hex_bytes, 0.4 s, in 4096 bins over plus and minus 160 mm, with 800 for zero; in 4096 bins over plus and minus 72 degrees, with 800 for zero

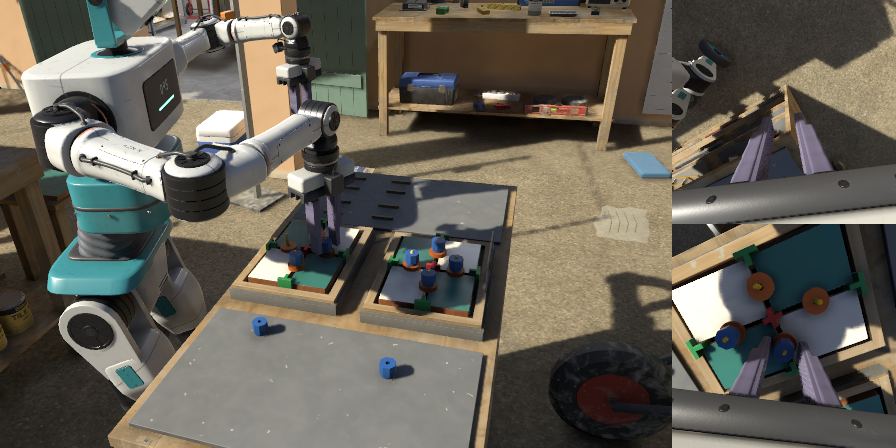R -47 594 1002, 0 100 1, 74 0 67, 36. L -116 533 1563, 0 100 0, 63 0 78, 29. Camera 659, -2 48 88, 100 4 0

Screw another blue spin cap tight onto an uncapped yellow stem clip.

8008008008008017BAFFD800800800800800800C5A
